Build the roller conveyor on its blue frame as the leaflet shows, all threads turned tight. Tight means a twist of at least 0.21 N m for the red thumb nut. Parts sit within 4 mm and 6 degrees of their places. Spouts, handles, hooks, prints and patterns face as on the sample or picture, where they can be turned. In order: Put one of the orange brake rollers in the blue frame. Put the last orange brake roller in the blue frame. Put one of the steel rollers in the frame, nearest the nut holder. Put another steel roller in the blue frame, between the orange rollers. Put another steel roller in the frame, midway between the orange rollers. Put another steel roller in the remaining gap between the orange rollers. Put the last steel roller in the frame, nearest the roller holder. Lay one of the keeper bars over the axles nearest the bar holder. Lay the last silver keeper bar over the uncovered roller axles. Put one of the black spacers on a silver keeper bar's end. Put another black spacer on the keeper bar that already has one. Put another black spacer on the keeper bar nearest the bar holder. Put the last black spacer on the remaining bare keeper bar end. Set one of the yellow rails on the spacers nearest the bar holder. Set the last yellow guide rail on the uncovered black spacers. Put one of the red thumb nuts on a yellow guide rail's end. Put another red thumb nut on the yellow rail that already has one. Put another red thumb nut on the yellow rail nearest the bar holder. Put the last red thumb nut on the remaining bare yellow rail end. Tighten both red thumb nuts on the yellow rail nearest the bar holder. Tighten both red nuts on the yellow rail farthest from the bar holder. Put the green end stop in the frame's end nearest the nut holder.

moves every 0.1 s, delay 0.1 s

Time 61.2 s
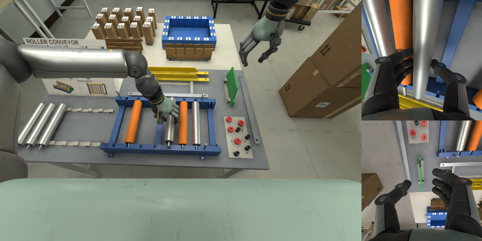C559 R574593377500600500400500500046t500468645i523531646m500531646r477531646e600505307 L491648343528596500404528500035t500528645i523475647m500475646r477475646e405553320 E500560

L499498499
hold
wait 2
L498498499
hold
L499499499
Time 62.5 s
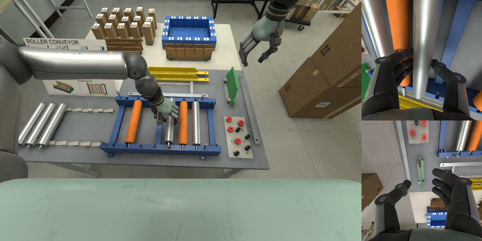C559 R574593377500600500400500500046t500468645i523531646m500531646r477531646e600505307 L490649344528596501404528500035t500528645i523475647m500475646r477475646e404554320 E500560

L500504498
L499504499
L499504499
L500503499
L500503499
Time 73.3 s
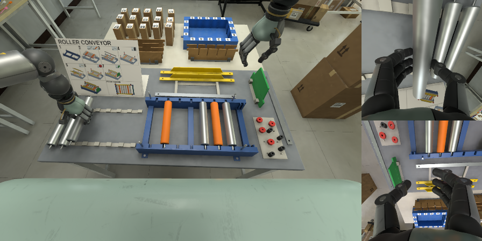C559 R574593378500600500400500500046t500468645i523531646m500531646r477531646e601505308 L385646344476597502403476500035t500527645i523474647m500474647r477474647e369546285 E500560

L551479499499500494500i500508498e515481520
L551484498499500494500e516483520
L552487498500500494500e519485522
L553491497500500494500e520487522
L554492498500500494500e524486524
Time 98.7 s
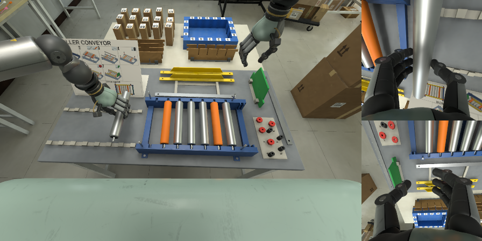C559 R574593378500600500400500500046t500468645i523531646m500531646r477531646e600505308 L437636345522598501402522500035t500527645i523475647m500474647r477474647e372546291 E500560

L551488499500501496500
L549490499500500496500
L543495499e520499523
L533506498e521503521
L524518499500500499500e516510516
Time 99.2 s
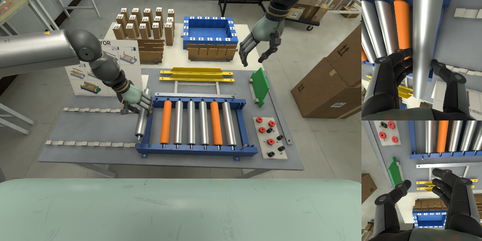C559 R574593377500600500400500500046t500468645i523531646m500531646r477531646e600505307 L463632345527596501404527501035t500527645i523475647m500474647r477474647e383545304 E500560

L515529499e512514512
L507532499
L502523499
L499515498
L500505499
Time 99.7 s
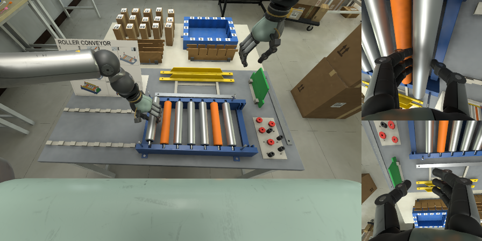C559 R574593377500600500400500500046t500468645i523531646m500531646r477531646e600505307 L469647345528596500404528500035t500527645i523475647m500475647r477474647e389552310 E500560

L500500499
hold
hold
L499498499
hold
L498498499
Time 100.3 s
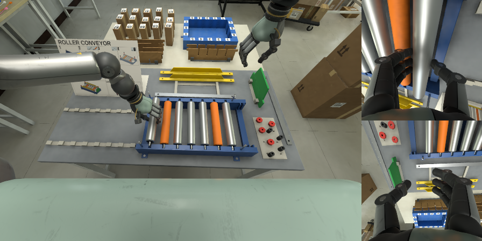C559 R574593377500600500400500500046t500468645i523531646m500531646r477531646e600505307 L469648345528596501404528500035t500527645i523475647m500475647r477474647e389553310 E500560

hold
hold
hold
L500499499501500500500
L501501498
L501503498
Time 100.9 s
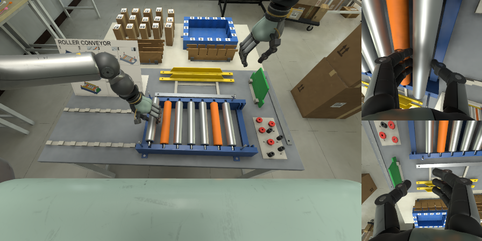C559 R574593377500600500400500500046t500468645i523531646m500531646r477531646e600505307 L468649345528596501404528500035t500527645i523475647m500475647r477474647e388553309 E500560

L500503498
L500504499
L500504499
L500504499
L500504499
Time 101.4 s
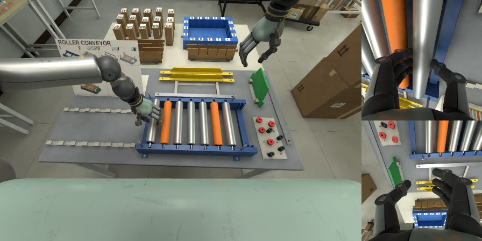C559 R574593377500600500400500500046t500468645i523531646m500531646r477531646e600505307 L469652345528596501404528500035t500527645i523475647m500475647r477474647e389555310 E500560

L500503499
L500503499
L500504498
L500503498
hold
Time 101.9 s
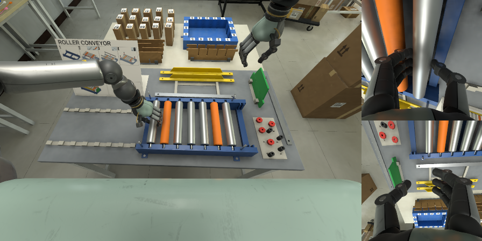C559 R574593377500600500400500500046t500468645i523531646m500531646r477531646e600505307 L469655344528596501404528500035t500527645i523475647m500475647r477474647e389557310 E500560

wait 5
L501498499
hold
hold
L500499499t500488497i500506499m500506499r500506499
L500500499t500495498i500503499m500503499r500503499
Lt500501500i500499500m500499500r500499500
L500499499
L500498499i500499500m500499500r500499500
L500497499t500501500i500499500m500499500r500499500
L500492499t500502500i500498500m500498500r500498500
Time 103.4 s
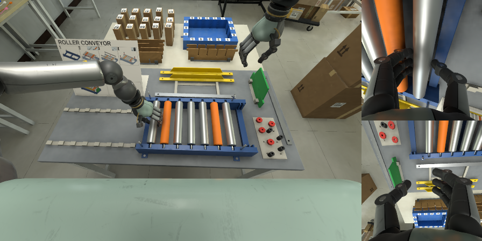C559 R574593378500600500400500500046t500468645i523531646m500531646r477531646e600505308 L469655345528596501404528500038t500529645i523473647m500473647r477473647e389557310 E500560

L501486499t500503500i500497500m500497500r500497500
L501476499t500503500i500497500m500497500r500497500
L501468499500500501500t500498500i500501500m500501500r500501500e500482501
L501470499500500505500t500496500i500503500r500503500e508479507
L502475499500500510500t500499500i500502500r500502500
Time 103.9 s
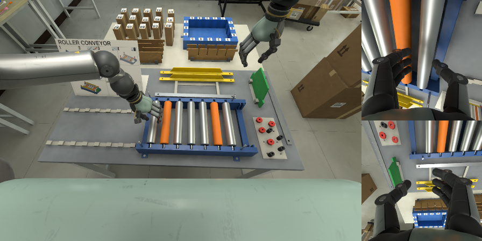C559 R574593377500600500400500500046t500468645i523531646m500531646r477531646e600505307 L469645345528596502404528500043t500532645i523471647m500471647r477471647e388552309 E500560

L502481499500500513500t500498500i500501500r500502500
L503485499500500515500t500499500m500501500r500501500e535476521
L502488499500500513500e532475517
L501488499500500510500e527479512
L500493499500500506500
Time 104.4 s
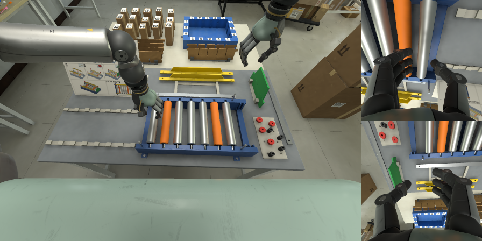C559 R574593377500600500400500500046t500468645i523531646m500531646r477531646e600505307 L470634344506600501400506500038t500529645i523473647m500473647r477473647e402539318 E500560

hold
hold
L499499499
hold
hold
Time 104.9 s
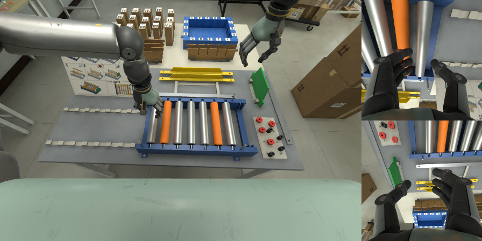C559 R574593377500600500400500500046t500468645i523531646m500531646r477531646e600505307 L470633344501600501400501500038t500529645i523473647m500473647r477473647e406536319 E500560

hold
B500498500
B502488500
B505474500
B508460500
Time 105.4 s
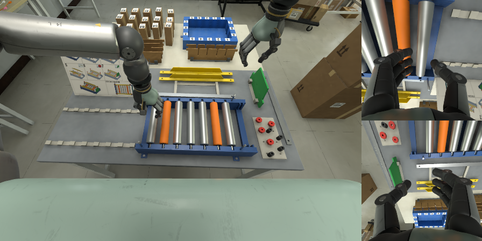C559 R575593378500600500400500500046t500468645i523531646m500531646r477531646e602505308 L471633345501600501400501500038t500529645i523473647m500473647r477473647e407536320 E500560

B510449500
B511444500
B511445500
B509452500
B507462500
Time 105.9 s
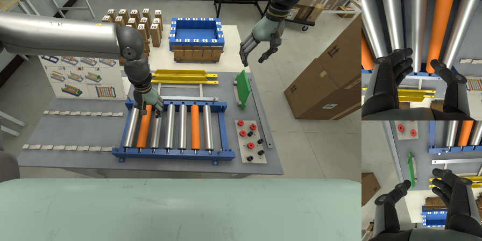C559 R574594377499600500400499501046t500468645i523531646m500531646r477531646e598505307 L470633344500600501400500501038t500529645i523473647m500473647r477473647e404536319 E500560

B504476500
B502491500
hold
hold
hold
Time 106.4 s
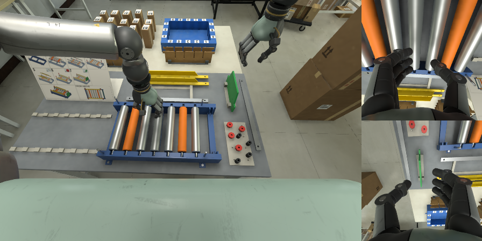C559 R573593377500600500400500500046t500468645i523531646m500531646r477531646e599505307 L469633344501600501400501500038t500529645i523473647m500473647r477473647e404536319 E500560

hold
hold
hold
hold
hold
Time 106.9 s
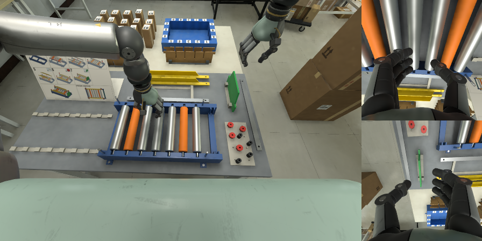C559 R574593377500600500400500500046t500468645i523531646m500531646r477531646e599505307 L470633344501600501400501500038t500529645i523473647m500473647r477473647e405536319 E500560

L500501504500499500500
L501503511500495500500e510497504
L503506519500485500500e513494505
L505508526500475500500
L505509530500467500500
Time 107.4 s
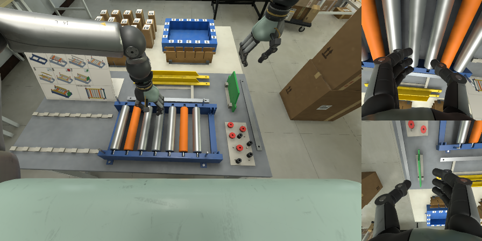C559 R574593378500600500400500500046t500468645i523531646m500531646r477531646e600505308 L471635350501600501401501490038t500529645i523473647m500473647r477473647e409535321 E500560

L505510531501462500500e517513509
L505509529501463500500e520504508
L504509527501466500500e522505508
L505509530501468500500e521512508
L506512533501466500500e526519509
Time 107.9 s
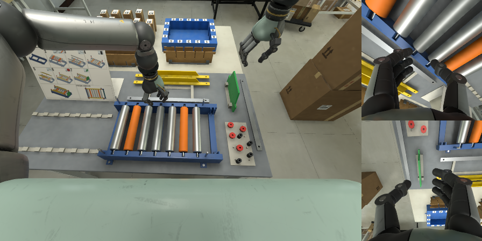C559 R574593377500600500400500500046t500468645i523531646m500531646r477531646e600505307 L473640366500600501428501431038t500529645i523473647m500473647r477473647e419539325 E500560

L505514534501463500500e526520508
L505515531501462499500
L504516526501467499500
L503518521501475500500
L501517511501487500500
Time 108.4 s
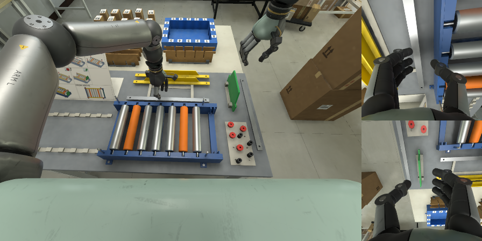C559 R574592377500600500400500500046t500468645i523531646m500531646r477531646e600505307 L476648384501600501487501401038t500529645i523473647m500473647r477473647e432549329 E500560

L500513503
L499506500
hold
hold
hold
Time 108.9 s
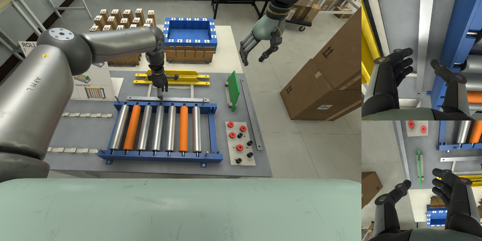C559 R574592377500600500400500500046t500468645i523531646m500531646r477531646e600505307 L476654387501600501498501400038t500529645i523473647m500473647r477473647e437554329 E500560

L500505499
L501511499500499501500
L501516499
L500517498500500500500
L498516498
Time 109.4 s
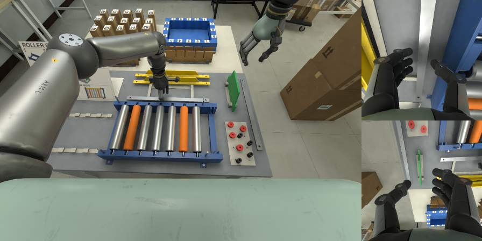C559 R574592377500600500400500500046t500468645i523531646m500531646r477531646e600505307 L476659387500600501499501400038t500529645i523473647m500473647r477473647e439557329 E500560

L499512498t500498500i500502500m500502500r500502500
L500507498t500495500i500506500m500505500r500506500
L500504497t500492500i500509500m500509500r500509500
Lt500490500i500510500m500511500r500505500
Lt500495500i500505500m500505500r500506500
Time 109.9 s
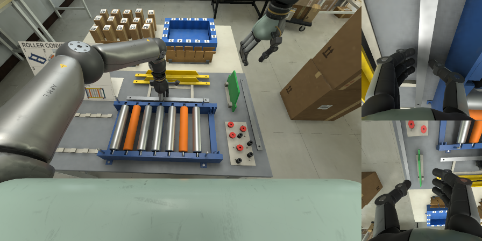C559 R574592377500600500400500500046t500468645i523531646m500531646r477531646e600505307 L476664387500600501499501400026t500523645i523479647m500479647r477480647e441561329 E500560

Lt500499500r500502500
Lt500493497i500504498m500504498r500504498
L499498499t500485494i500507497m500508497r500507497
L499494499t500482493i500509497m500509497r500508497
L499486498t500483493
L499475498t500482493i500510497m500510497r500509497e498483501
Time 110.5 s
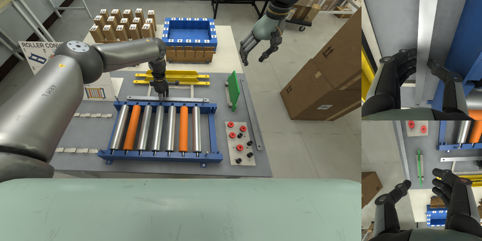C559 R574592377500600500400500500046t500468645i523531646m500531646r477531646e600505307 L476664387500600501499501400019t500519645i523483646m500483646r477482646e440561329 E500560

L499464498
L499453496
L498449493
L495449489e485465497
L492454483e482460494
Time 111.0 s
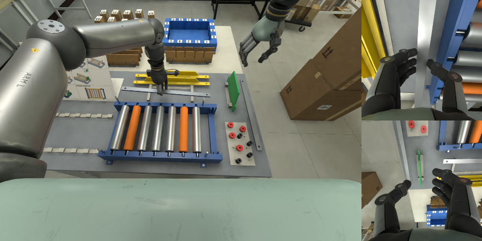C559 R574593377500600500400500500046t500468645i523531646m500531646r477531646e600505307 L476644386500600501499501400019t500519645i523483647m500483647r477483646e434549329 E500560

L489467476498500499500t500484494i500509497e478469492
L487481471496500498500e476482492
L487496471496500498500
L489504475497499498500
L493509483
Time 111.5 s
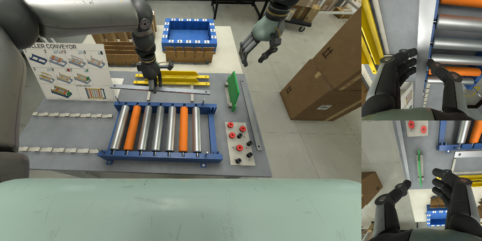C559 R574593377500600500400500500046t500468645i523531646m500531646r477531646e600505307 L471630374503600498499498400019t500519645i523483647m500483647r477483646e420535325 E500560

L497509492
L499505497m500509497r500508498
hold
hold
hold
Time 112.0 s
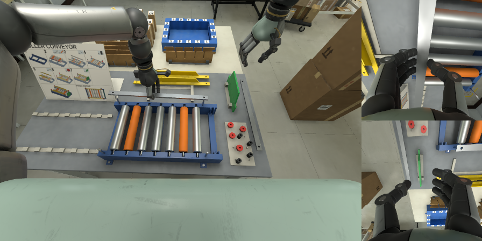C559 R574593377500600500400500500046t500468645i523531646m500531646r477531646e600505307 L469634369503600497500497400019t500519645i523483647m500483647r477483646e416537324 E500560

L500499499
L500500499501500499500
L500501498502500497500
L500501498502500497500
L500501498502500497500
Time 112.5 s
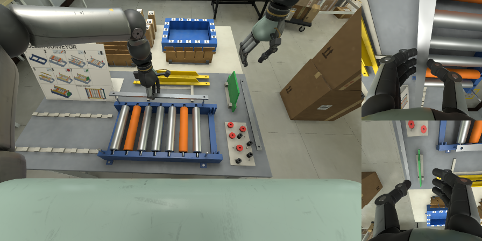C559 R574593377500600500400500500046t500468645i523531646m500531646r477531646e600505307 L470635369506600498500498400019t500519645i523483647m500483647r477483646e415538323 E500560

L500502499
L500504499
L500504499
L499504499
L499504499
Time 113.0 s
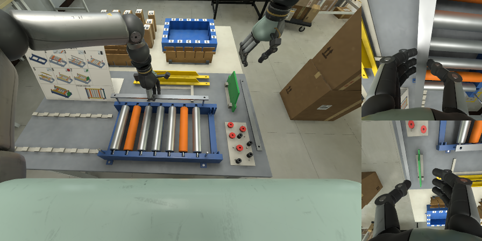C559 R574593377500600500400500500046t500468645i523531646m500531646r477531646e600505307 L470637370508600500499500400019t500519645i523483647m500483647r477483646e413539323 E500560

L499504499
L500504499
L500504499t500485494r500507498
L500504499
L500504499
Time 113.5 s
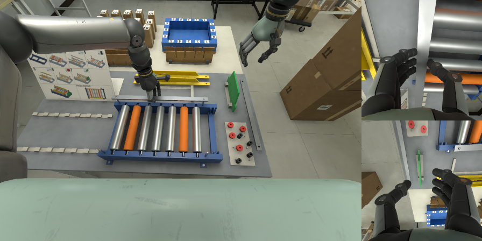C559 R574593377500600500400500500046t500468645i523531646m500531646r477531646e600505307 L470640370507600500500500400019t500519645i523483647m500483647r477483646e413541323 E500560

L500504499
L499504499
L499504499
L500504499
L500504499
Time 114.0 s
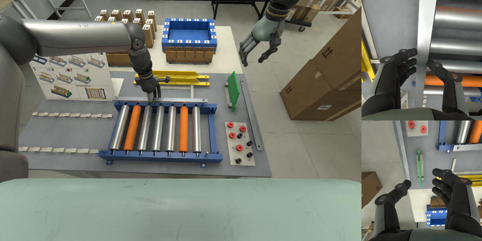C559 R574593377500600500400500500046t500468645i523531646m500531646r477531646e600505307 L469643370507600500500500400019t500519645i523483647m500483647r477483646e413543324 E500560

L500504499
L500504499e503500501
L500504499
L499504499
L499504499
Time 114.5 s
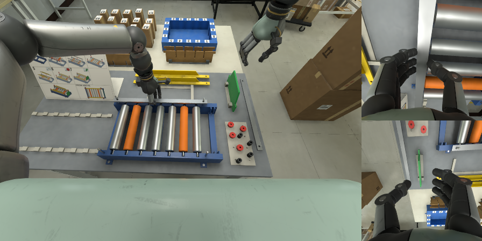C559 R574592377500600500400500500046t500468645i523531646m500531646r477531646e600505307 L470645370507600500500500400019t500519645i523483647m500483647r477483646e414543324 E500560

L499505499
L500504499
L500504499
L500504499
L499504499
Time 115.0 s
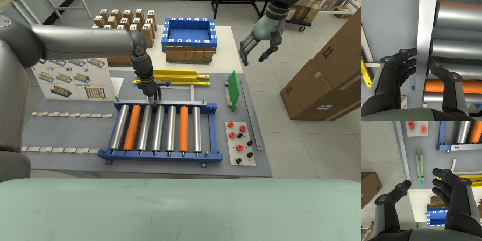C559 R574592377500600500400500500046t500468645i523531646m500531646r477531646e600505307 L470649370507600500500500400019t500519645i523483647m500483647r477483646e415545324 E500560

L499502498
hold
L500499499
L500499499
hold
Rt500496502i500508502m500504502r500508502
Rt500486504i500522503m500517504r500522503
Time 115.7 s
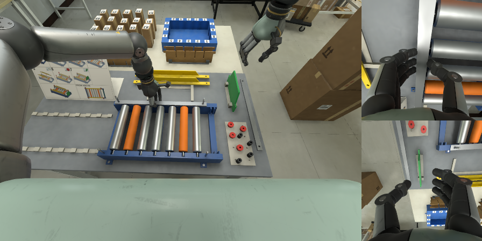C559 R574592377500600500400500500046t500468645i523531646m500531646r477531646e600505307 L469650370507600500500500400019t500519645i523483647m500483647r477483646e415546324 E500560

Rt500469503i500550495m500528502r500550495
Rt500465500i500553489m500535499r500553489
Rt500471497i500542484m500528497r500542484
Ri500522488m500516497r500522488
Rt500490497i500513490r500513490
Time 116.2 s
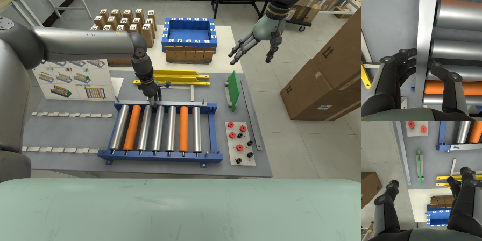C559 R574592377500600500400500500117t500434648i523589640m500568649r477589640e600505307 L469650370507600500500500400019t500519645i523483647m500483647r477483646e415546324 E500560

Rt500495498i500508493r500508493
Rt500498499m500500499 Lt500487495i500508497m500508497r500506498
R502503498500498500500t500503499m500496499 L500499499t500495498i500503499m500503499r500502499
R505509497500495500500t500507500m500493500 L500500499t500501500i500499500m500499500r500499500
R509515496500484500500t500509500m500491500
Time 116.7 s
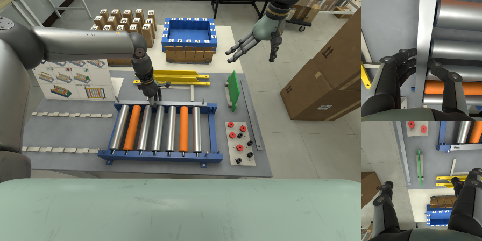C559 R575593377500600500400500499126t500426645i523598633m500572647r477598633e600505307 L470650370507600500500500400019t500520645i523482647m500482647r477482646e415546324 E500560

R512518495500472500500t500510499m500490500e509509503 L500498499i500499500m500499500r500499500
R512518496500463500500t500509500m500489500e511513504 Lt500501500i500499500m500499500r500499500
R511518496500457500500t500507500m500489500e509514503 L499498499t500502500i500498500m500498500r500498500
R511519496500455500500t500506500m500489500e508515503 L499493498t500506500i500494500m500494500r500494500
R511517496500455499500t500506499m500489500e508515503 L499486498t500507500i500492500m500492500r500493500
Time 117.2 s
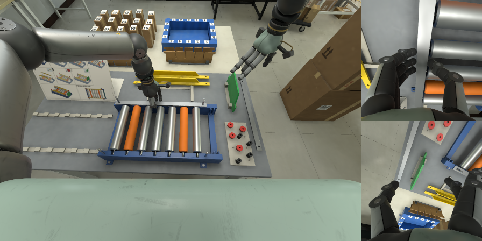C559 R580603376499600500416499446099t500440646i523598633m500556647r477598633e606511307 L469651370508600500500500400024t500522645i523480647m500480647r477480646e415547325 E500560

R510517495501454499500t500507499m500489496e509514502 L496481499501502500500i500494500m500494500
R510517495500455500500t500508500m500489492e508515502 L490478499500504500500t500503500
R511517496500455500500t500508500m500489488e506514503 L478476499500514501500
R511518496500455500500t500509498m500490488e507514502 L465478499500526502500r500499500
R510518496500455500500t500509495m500490492e507516502 L456480499500530502500
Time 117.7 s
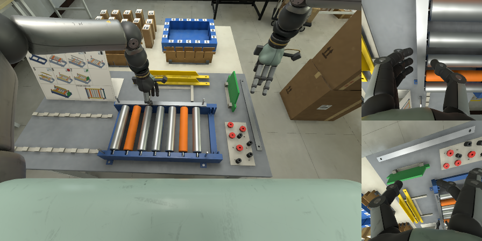C559 R587614374500600500486500401071t500449645i523598633m500537639r477598633e611518307 L464640370507600500489500401037t500528645i523473647m500473647r477474646e410540322 E500560

R510519496500455500500t500509491m500491496e506515502 L452482499500529501500
R510519496500455500500t500509489m500498499e506516502 L451484499500527501500
R510519496500454500500t500509488m500497499e505516502 L449485499501525501500
R509519496500455500500t500510492e504515502 L451487499501526501500
R508520497501455500500t500508496e504516502 L452487499501531501500
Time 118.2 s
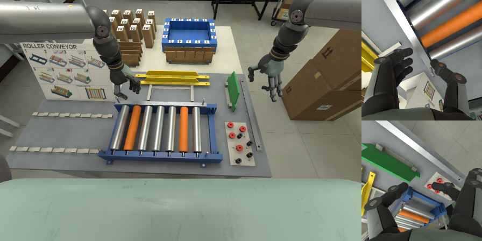C559 R593625373500600499567499425045t500465633i523598633m500527631r477598633e616526307 L439631369503600499440501420038t500529645i523473647m500473647r477473646e398530313 E500560

R508521497501455500500t500503501e503516503 L453487499501533501500
R509524496500458500500t500499503i500503497m500492497r500503497e503518503 L453487499502533501500e482499485
R510532496500470500500t500503500i500504496m500499500r500504496e502521504 L454487500502529501500
R510542496500485499500i500506494r500506494e501528505 L457489499501523501500
R508544497i500507494r500507494e501532505 L468491499501515501500
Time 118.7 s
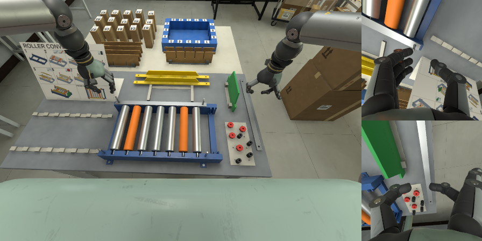C559 R598639371500600499600500492034t500470631i523597634m500522629r477597634e619536308 L412625369501600501406501467038t500529645i523473647m500473647r477473646e387526303 E500560

R507543497500499500500e498527506 L479494499500507500500
R504532498i500504496r500504496 L491496500500502500500
R501520499501500500500i500501499r500501499 L497499499
R500509499
hold
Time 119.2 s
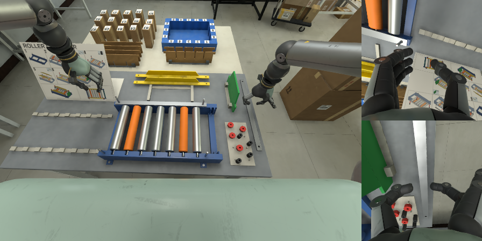C559 R601659370501600499600499497033t500474629i523603629m500524630r477603629e619548310 L402622369500600502402501480038t500529645i523473647m500473647r477473646e384525300 E500560

hold
hold
hold
hold
R500503499
R500508499
